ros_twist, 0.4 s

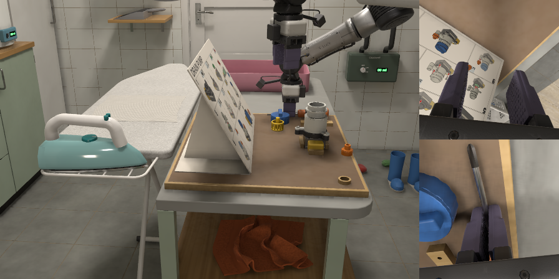R 563 -265 33, 0 0 -100, 69 -72 0, 5. L 360 0 277, 0 0 -100, -94 35 0, 46. Base. Camera -378 854 523, 72 -59 -38, -64 -77 -1

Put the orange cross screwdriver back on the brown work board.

right_twist: {linear: {x: 0.000, y: 0.000, z: 0.000}, angular: {x: 0.00, y: 0.00, z: 0.00}}
right_gripper: {position: 0.017}
left_twist: {linear: {x: 0.000, y: 0.000, z: 0.000}, angular: {x: 0.00, y: 0.00, z: 0.00}}
left_gripper: {position: 0.046}
cmd_vel: {linear: {x: 0.000, y: 0.000}, angular: {z: 0.000}}
